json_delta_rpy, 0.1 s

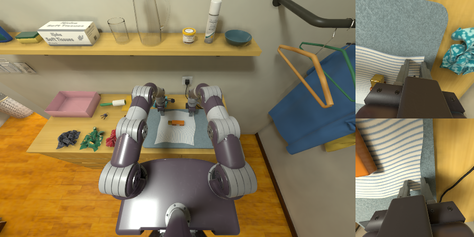R 571 -104 929, 1 0 -100, 100 -3 1, 30. L 578 123 929, 0 0 -100, 100 -4 0, 30. Base. Head 0 57. Camera 15 0 1722, 54 0 -84, 0 -100 0

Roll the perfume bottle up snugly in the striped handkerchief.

{"right": {"position": {"x": 0.1, "y": 0.0, "z": -0.3}}, "left": {"position": {"x": 0.2, "y": 0.0, "z": -1.2}}}
